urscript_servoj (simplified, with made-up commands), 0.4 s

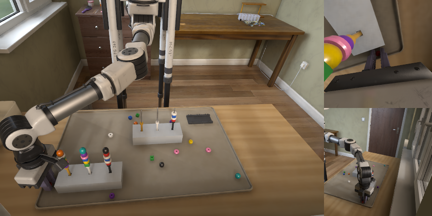R joints 2 88 99 51 -94 -82 45, 841 -313 802, 0 0 -100, 99 -14 0, 14. Torso joints 615. Base. Camera 1180 -34 1366, -76 12 -63, 11 99 5
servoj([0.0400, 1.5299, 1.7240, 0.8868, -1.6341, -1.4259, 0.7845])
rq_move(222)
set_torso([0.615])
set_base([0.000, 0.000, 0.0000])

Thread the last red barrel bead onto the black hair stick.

servoj([0.0222, 1.6297, 1.6762, 0.9176, -1.6796, -1.5222, 0.7756])
rq_move(255)
set_base([0.000, 0.000, -0.0001])
